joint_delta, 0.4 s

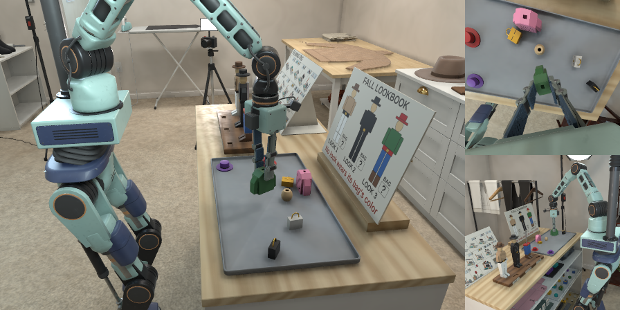R joints 43 41 22 100 -21 42 -37, 488 -225 126, 1 0 -100, 45 -89 0, 31. Torso joints 418. Base. Camera 319 -1039 586, 9 89 -45, 99 -11 -2

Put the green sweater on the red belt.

R457420564551503544467492 B500500500
